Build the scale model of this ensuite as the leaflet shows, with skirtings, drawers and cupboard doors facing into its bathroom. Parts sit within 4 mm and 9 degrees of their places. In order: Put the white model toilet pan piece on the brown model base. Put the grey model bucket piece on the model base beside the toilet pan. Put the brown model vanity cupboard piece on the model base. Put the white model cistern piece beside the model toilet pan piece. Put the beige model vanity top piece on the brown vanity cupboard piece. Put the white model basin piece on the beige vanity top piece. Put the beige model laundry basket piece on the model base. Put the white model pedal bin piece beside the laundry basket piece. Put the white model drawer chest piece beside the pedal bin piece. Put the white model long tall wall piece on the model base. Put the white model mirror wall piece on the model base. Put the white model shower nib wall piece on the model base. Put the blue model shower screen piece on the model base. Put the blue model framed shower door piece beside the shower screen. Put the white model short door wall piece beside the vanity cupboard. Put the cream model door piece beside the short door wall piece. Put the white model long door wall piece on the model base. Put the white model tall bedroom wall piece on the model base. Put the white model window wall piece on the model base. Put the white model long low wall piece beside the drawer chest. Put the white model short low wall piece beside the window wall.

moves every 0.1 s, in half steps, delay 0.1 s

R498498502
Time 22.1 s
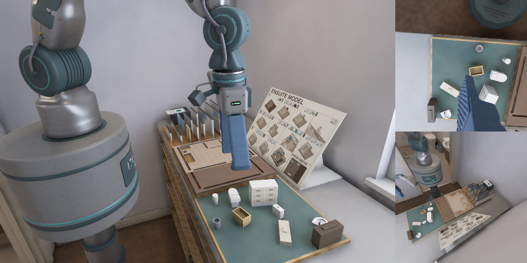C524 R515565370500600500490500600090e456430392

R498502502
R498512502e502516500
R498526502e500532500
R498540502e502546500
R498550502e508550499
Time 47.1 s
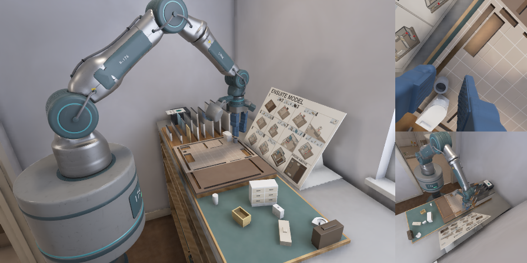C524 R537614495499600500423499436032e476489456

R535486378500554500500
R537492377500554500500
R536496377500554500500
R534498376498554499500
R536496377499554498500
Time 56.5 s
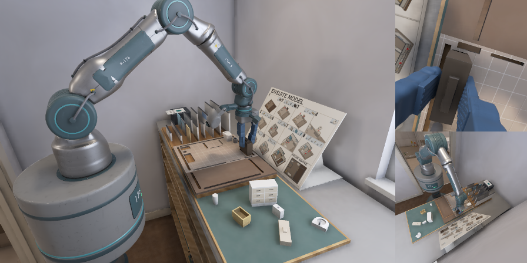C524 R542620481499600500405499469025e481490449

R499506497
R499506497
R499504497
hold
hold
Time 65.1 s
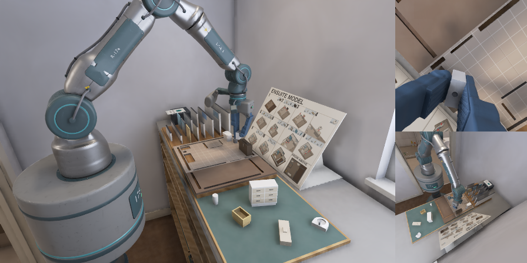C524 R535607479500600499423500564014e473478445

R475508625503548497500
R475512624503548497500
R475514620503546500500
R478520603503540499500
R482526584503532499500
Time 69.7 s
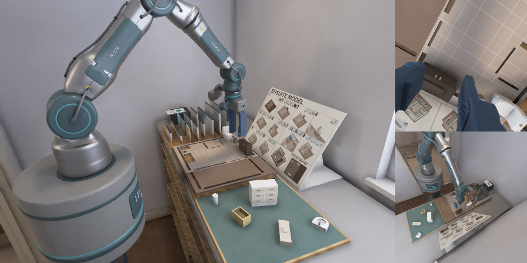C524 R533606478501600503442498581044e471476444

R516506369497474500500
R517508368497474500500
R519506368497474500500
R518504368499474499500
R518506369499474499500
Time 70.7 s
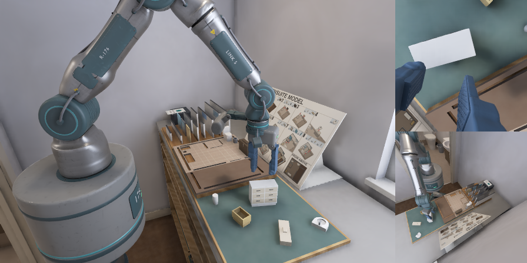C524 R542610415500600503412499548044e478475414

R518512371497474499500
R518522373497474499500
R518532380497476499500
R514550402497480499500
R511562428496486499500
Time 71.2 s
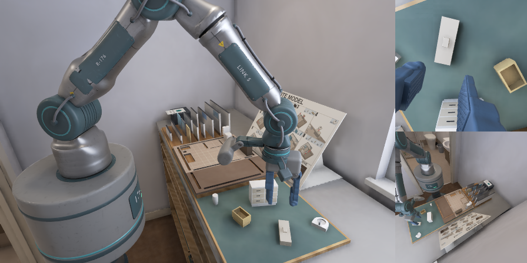C524 R547616383500600502404499527044e482481396

R506560459496492499500
R504546483
R500524498
hold
hold
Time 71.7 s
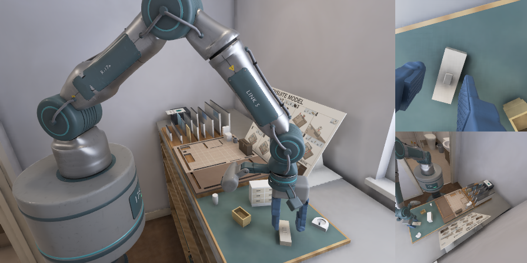C524 R548628375500600501402500522044e488491390

hold
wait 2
R499498504
R499498506
hold
hold
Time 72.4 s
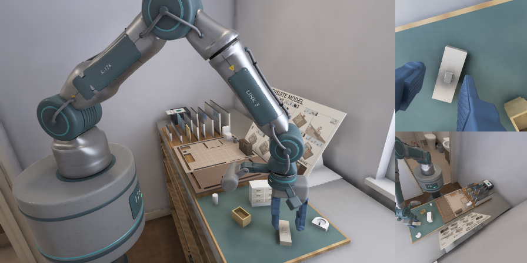C524 R548628376500600501403500522044e489491390

hold
R498506498
R500516498
R502524498
R502522500
R500518500
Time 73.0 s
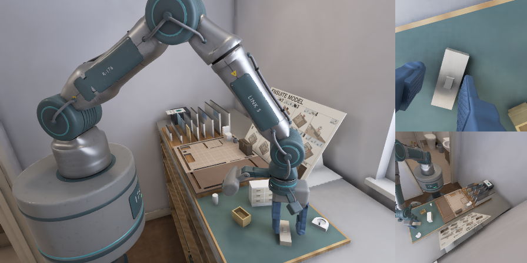C524 R549632375500600501403500522044e490493390

R500512500
R498506500
hold
hold
R498496502500500500476
hold
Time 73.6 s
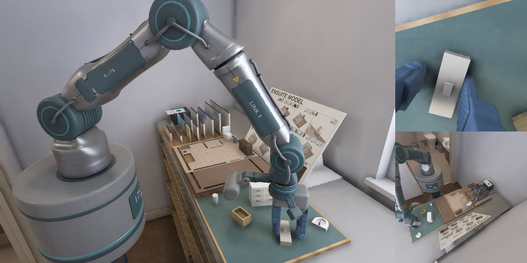C524 R549635375500600501403500522044e492495389

R498498502
hold
hold
hold
R498488502500500500492
R498476502
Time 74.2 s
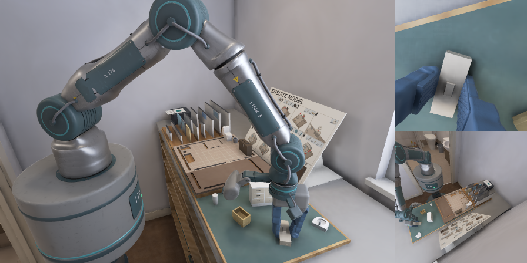C524 R549635375500600501403500522027e492495389

R499458504
R496446509
R496430526498496500500
R494420545498494500500
R495424569500490500500
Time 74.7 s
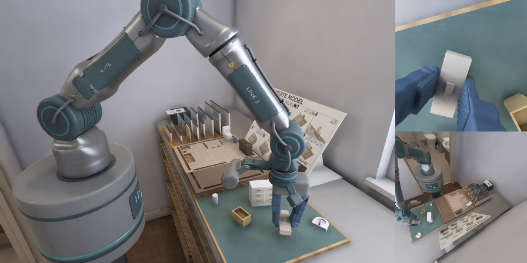C524 R549624377500600501402500522027e487488392

R492438591500488500500
R492458609500484500500
R490474623500482502500
R489486629502480502500
R487490632502480500500
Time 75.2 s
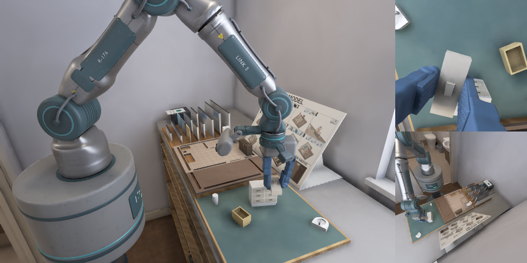C524 R547611401500600499400500510027e481478406

R488492631502482500500
R487492630502482500500
R490492630502480500500
R490492630502480500500
R489492630502480500500
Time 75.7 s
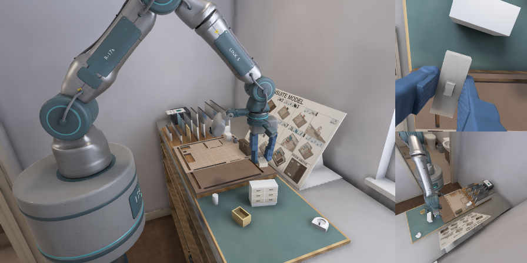C524 R545609434500600499400500493027e479477423

R488494627502482500500
R490496628502482500500
R490500626502482500500
R491506613502482500500
R491514590502486500500
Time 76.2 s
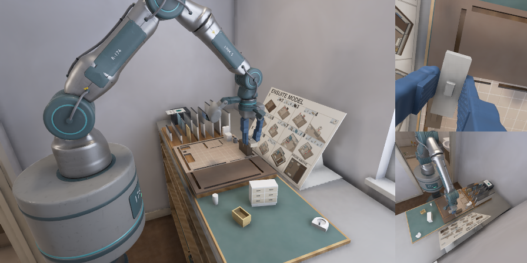C524 R542608467500600499403500477027e477480440

R495522555502492499500
R496524526502496499500
R498516508
hold
hold
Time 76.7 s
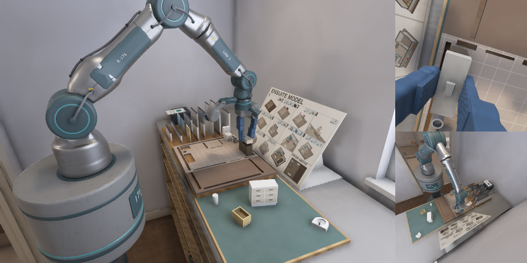C524 R541614481500600500405500469027e478486448

hold
hold
hold
R500496494
hold
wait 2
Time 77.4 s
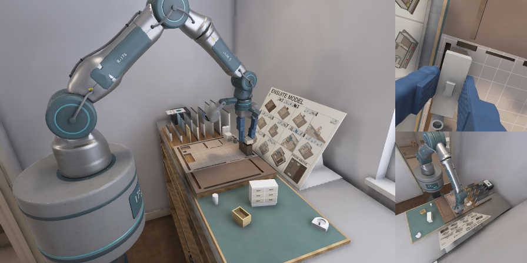C524 R542614481500600500405500469027e478486448

hold
R496498499
R496500499502502501500
R496504499
R499506497
R499508497
R499506497
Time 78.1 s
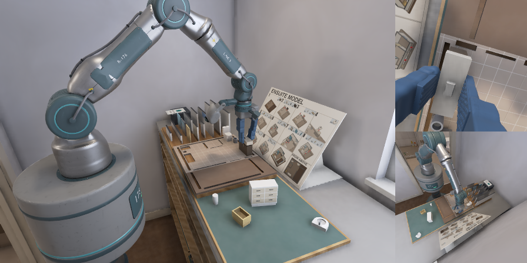C524 R541615481499600501405500470027e479486448

hold
hold
R498498499
hold
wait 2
R497498497500500500511
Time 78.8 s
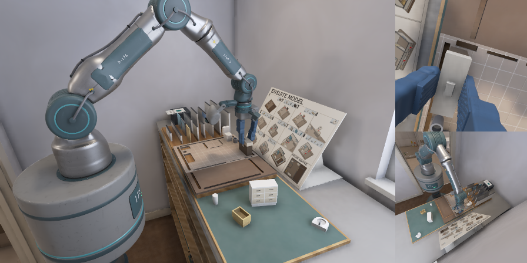C524 R541616481500600501405500470027e479487448

hold
hold
hold
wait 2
R499484497
R497468497
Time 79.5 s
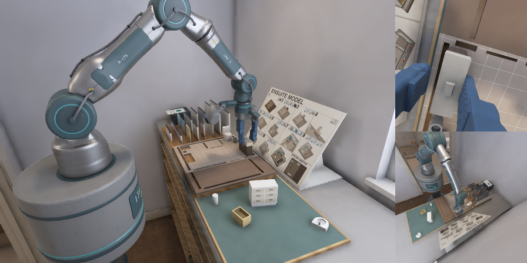C524 R541616481499600501405500470038e479487448

R498450493500506500500
R502444486500514500517
R510448467500534500500
R517458451500554500500
R522472437500570500500
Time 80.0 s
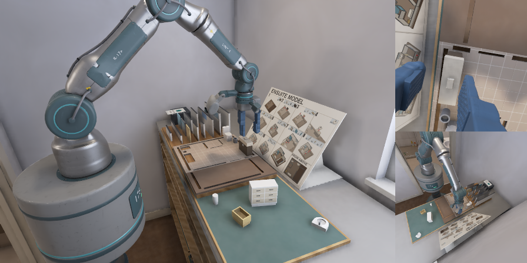C524 R542605477500600501401500486053e476481445

R527484432500576500500
R528492430500580500500
R527496429500580500500
R526500429499580498500
R525502428499580498500
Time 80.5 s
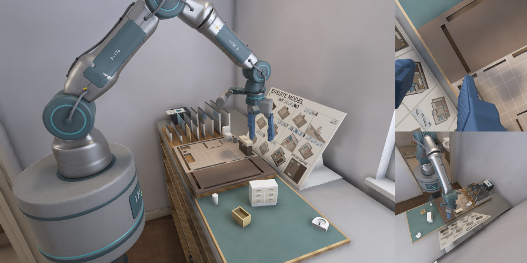C524 R550602460500600501415499553055e478479435

R527504428500580500500
R528504428500578500500
R526506429498578499500
R526504430499580497500
R527504431501580498500
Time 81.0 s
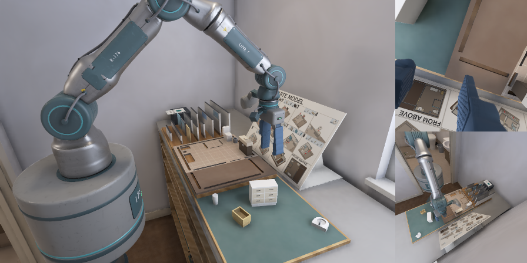C524 R557604442501600501470500595055e482481427

R526502430500580500500
R526504430498580500500
R526504430498580500500
R525504432500578498500
R526504431499578498500
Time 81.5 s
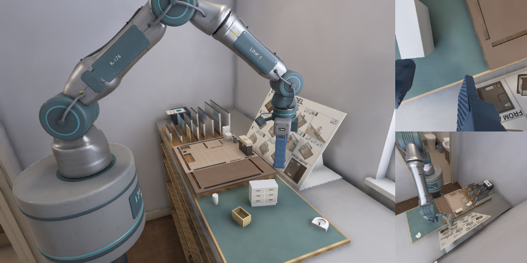C524 R564605424501600500541500591055e486485418

R526504430499580498500
R527504431500580500500
R526504432500580500500
R527506432498580499500
R526504432498580499500
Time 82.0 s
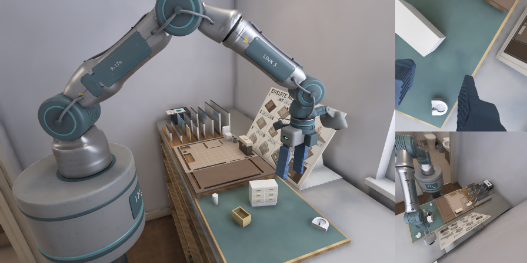C524 R571607406501600500591499542055e491490409

R526506431498578499500
R526508430498578500500
R526514432500580500500
R526522432500580500500
R525532434498578500500
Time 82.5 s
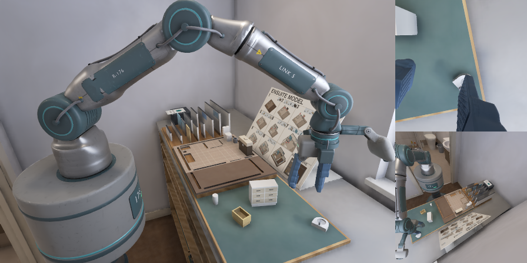C524 R578610388500600500596500472055e495498400

R521550441497570499500
R518562452499558498500
R511560470499536498500
R505546488499516498500
R500522500
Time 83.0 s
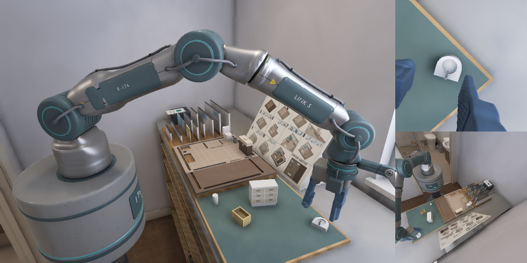C524 R584624376499600500571501430055e501513392

hold
hold
R499498501
R499498501
hold
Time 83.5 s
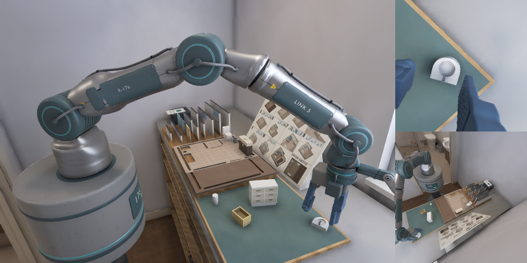C524 R584626376500600500571500429055e502515392

hold
R497496503
R496496504
hold
R496496504
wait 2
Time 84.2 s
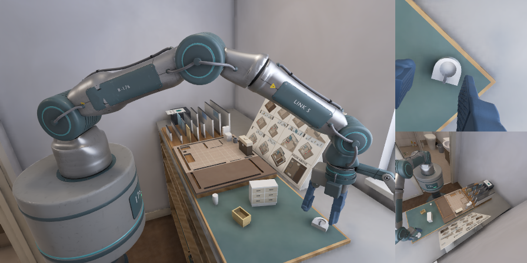C524 R583626376500600500571500430055e502515392

R499510501500502500500
R499522501
R496532501
R496530501
R494524503
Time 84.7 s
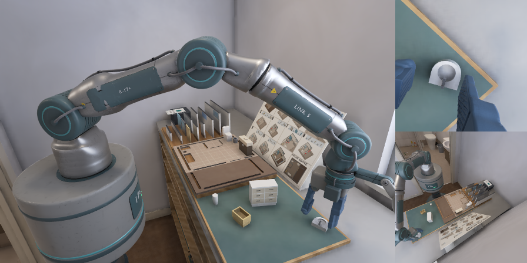C524 R583630376500600500570500429055e503517392

R496516504
R496508504
hold
hold
R497496500499500499476
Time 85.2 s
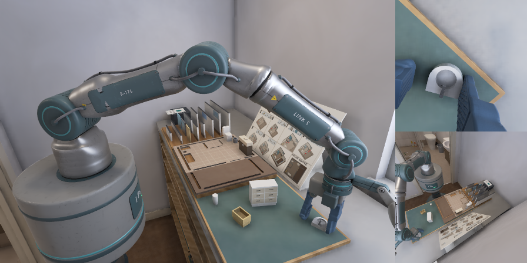C524 R583635376500600500570500429055e503520392

hold
hold
hold
hold
hold
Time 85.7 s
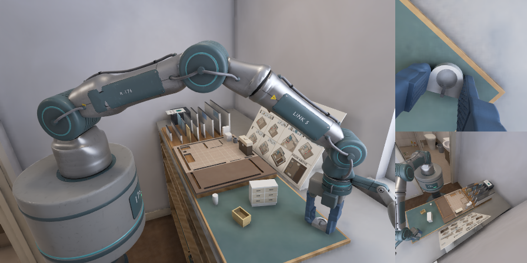C524 R583635376500600499570499429038e503519392

R497498503500500500491
hold
hold
hold
R499488501
R499476501
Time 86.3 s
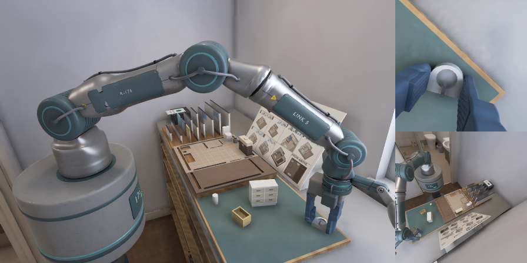C524 R583635376500600499570499429038e503519392

R497458503
R494446509500496500500
R493426518500488500500
R486416531499480501500
R479414550499466501500
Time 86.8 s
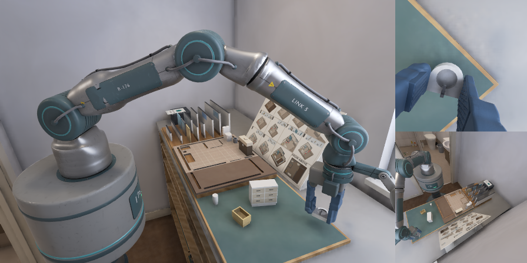C524 R583624378501600499573499431038e501512393

R472424569501454502500
R466440588501440502500
R462456601500430500500
R457472611500424500500
R458480612501424502500
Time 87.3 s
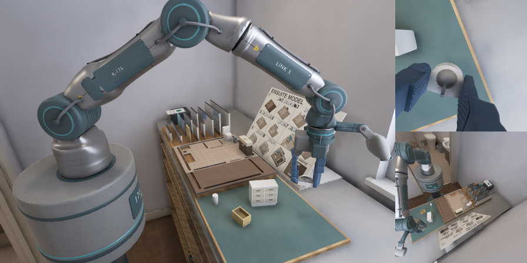C524 R576607396501600499595499470038e493494404

R456486613500424502500
R458488611502424502500
R456488612502422500500
R458488611502422500500
R457486612502424501500
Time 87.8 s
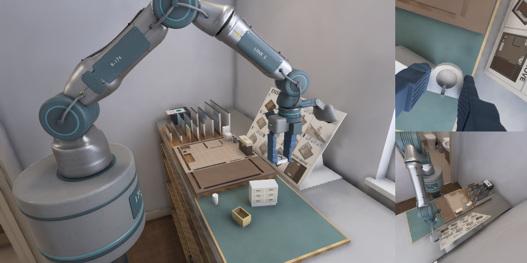C524 R565604425501600499593500537038e487485418

R458486612502424501500
R458488612502424501500
R457490611501422501500
R457488611501422502500
R457490611501424502500
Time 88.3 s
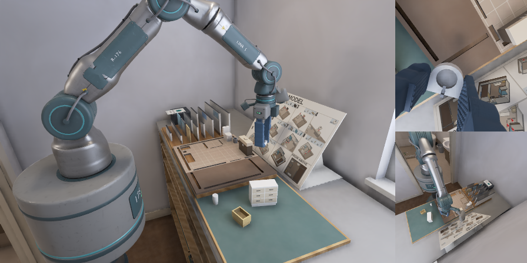C524 R555602454501600499547500588038e480481432

R457498609501424502500
R459508605502426502500
R466520589502436500500
R474532569502452500500
R483538540502472500500
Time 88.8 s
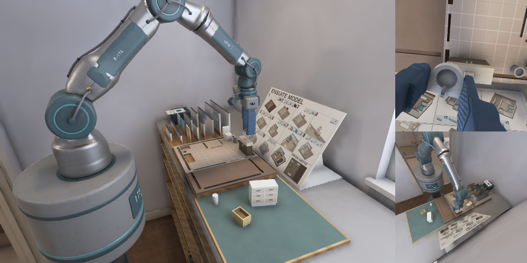C524 R545603481501600499483501599038e476482446

R492536516502488500500
R498518501
hold
R497496497
R497498497500500500500
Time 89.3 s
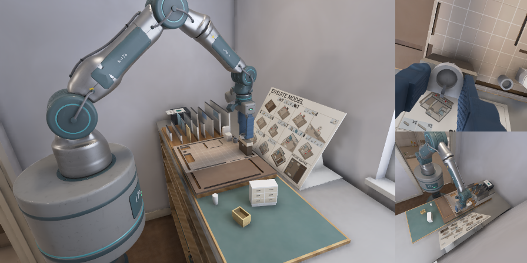C524 R543610487501600500471500596038e477486450

hold
R499500497
R499500497
R499504497
R499506497
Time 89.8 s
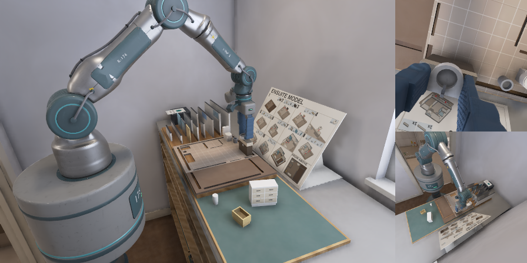C524 R543611487501600500470500596038e478486450

R499506497
R499504497
R499502497
hold
hold
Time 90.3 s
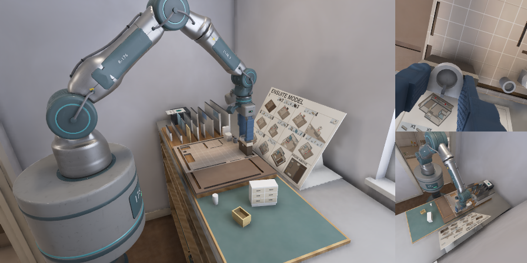C524 R543612486501600500470500596038e478487450

hold
R496498499
R496498499500500500511
hold
R499498497
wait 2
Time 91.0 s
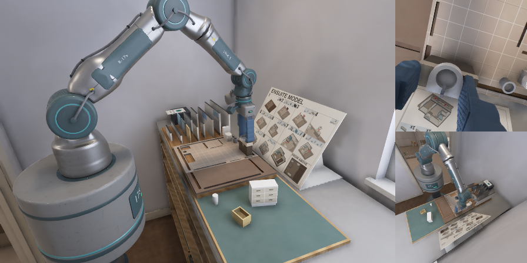C524 R543613486501600500470500596049e478487451

hold
hold
hold
R499498496
R500498494
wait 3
R498484499
R496470499
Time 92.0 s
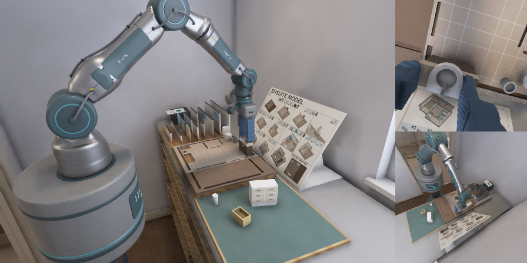C524 R543613486501600500470500596049e478487450

R497454497
R495448488500504500500
R493454462502514501500
R489466434502524501500
R485482403500536500500
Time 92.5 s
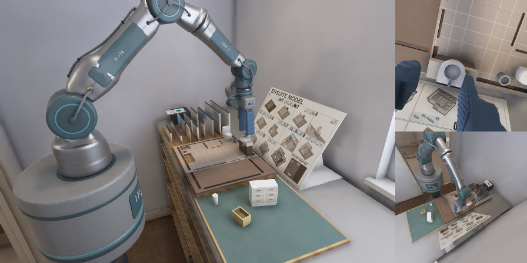C524 R543603483501600500474500597049e475481447

R482494382500546500500
R480506370500550502500
R479510369500550500500
R479512369498550500500
R479512370498550500500
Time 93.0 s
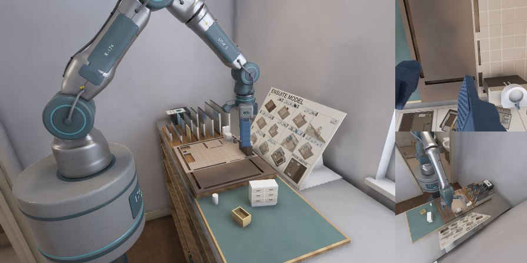C524 R538603455501600501513499599049e472473432

R479514369498550500500
R479516370498550501500
R480516370498550501500
R480516370497548499500
R479524373497548499500
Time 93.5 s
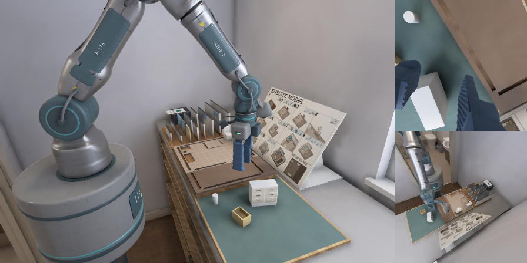C524 R533607421501600501555499584049e472470416

R482534380497546500500
R484552398499540501500
R488562421497530500500
R492560453498518499500
R495546479498508499500
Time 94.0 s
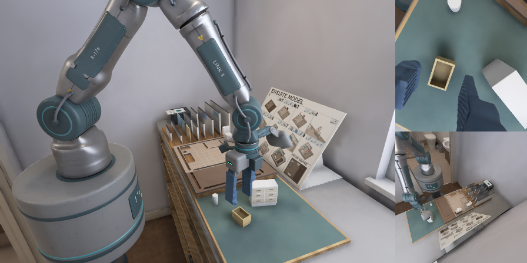C524 R529618393501600501581499558049e476474401

R499524494
hold
R499498502
hold
hold
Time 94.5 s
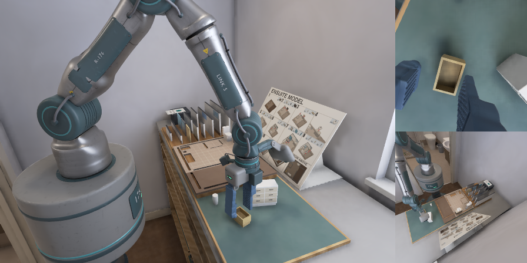C524 R529624390501600501583499555049e480478398

hold
R498498503
R499498504
hold
hold
hold
